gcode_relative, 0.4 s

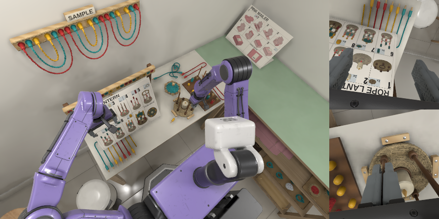R 362 -376 92, -1 -1 -100, 6 100 -1, 6. L 452 164 366, 0 0 -100, 0 100 0, 94. Base. Camera 121 182 1096, 30 -34 -89, -62 -78 9

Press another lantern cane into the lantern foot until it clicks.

T1 G91 G1 X-0.3 Y0.5 Z-1.6 A0.1 B0.0 C0.0 S22.0
